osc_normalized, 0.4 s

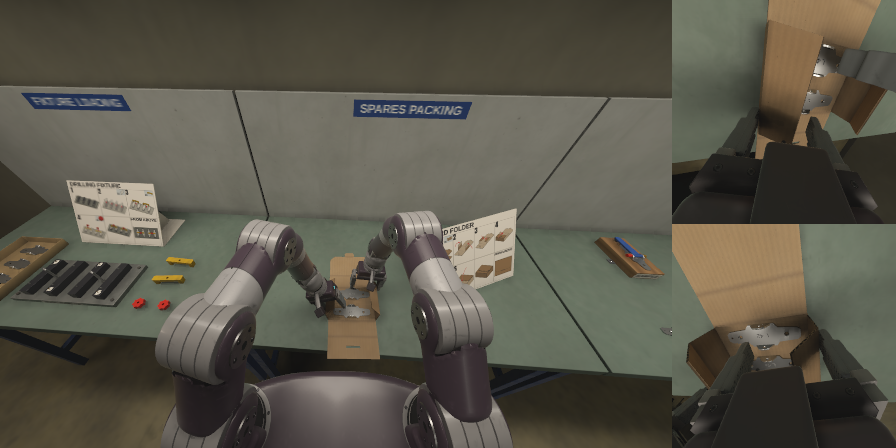R 486 -109 923, -1 12 -99, -1 -99 -12, 94. L 401 14 929, -1 -38 -92, 0 -92 38, 69. Base. Camera 25 1 1703, 72 1 -70, 1 -100 0

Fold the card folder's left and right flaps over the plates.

[-0.002, 0.151, -0.014, 0.000, 0.000, 0.000, -1.00, 0.000, -0.126, 0.003, -0.165, -0.001, 0.001, -0.45, 0.000, 0.000, 0.000]
